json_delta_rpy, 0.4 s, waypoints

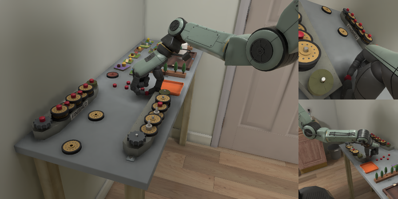R 659 -83 749, 0 0 -100, 63 78 0, 3, tips 22 39 128, 24 70 130, 8 52 82, -13 49 73. Base. Camera 185 562 1198, 50 -70 -51, -80 -59 3

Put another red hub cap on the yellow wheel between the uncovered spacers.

{"arm": {"position": {"x": -18.1, "y": 20.1, "z": 46.0}, "rotation": {"roll": -0.1, "pitch": 0.4, "yaw": -3.9}, "grip": 0.01, "thumb": {"thumb_x": 0.6, "thumb_y": 1.3, "thumb_z": -0.6}, "index": {"index_x": 0.1, "index_y": -2.0, "index_z": -0.3}, "middle": {"middle_x": 0.0, "middle_y": 1.1, "middle_z": -1.1}, "ring": {"ring_x": 0.0, "ring_y": 1.2, "ring_z": -0.9}}}
